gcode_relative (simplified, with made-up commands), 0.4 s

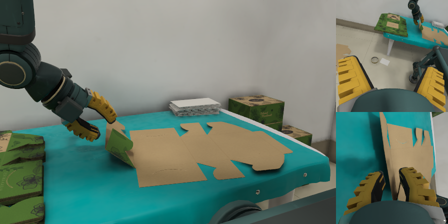R 188 -594 416, -71 -13 -70, -71 15 69, 29. L 463 58 572, -2 -92 -39, -100 0 5, 87. Camera 277 -23 604, -38 -88 -28, -92 39 -1

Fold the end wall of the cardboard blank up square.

T1 G91 G1 X0.8 Y-0.7 Z-1.3 A0.5 B0.6 C-0.1 S26.5
T2 G91 G1 X0.0 Y0.1 Z0.0 A0.0 B0.0 C0.0 S87.0
